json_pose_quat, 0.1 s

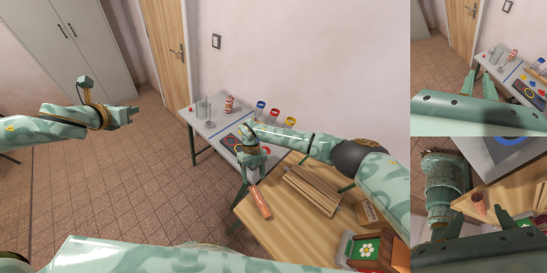R 393 -171 80, -54 -22 -82, 38 -93 0, 69. L 486 302 330, 87 -9 -49, -10 -100 0, 19. Base. Head 6 49. Camera 125 8 629, 66 6 -75, 10 -100 0
{"right": {"position": [0.393, -0.171, 0.080], "rotation": [0.057, 0.935, 0.184, -0.299], "gripper": 0.069}, "left": {"position": [0.486, 0.302, 0.330], "rotation": [0.025, 0.862, -0.041, 0.505], "gripper": 0.019}, "base": [0.000, 0.000, 0.000], "head": [0.099, 0.851]}

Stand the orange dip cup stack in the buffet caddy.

{"right": {"position": [0.382, -0.178, 0.056], "rotation": [0.057, 0.935, 0.184, -0.298]}}
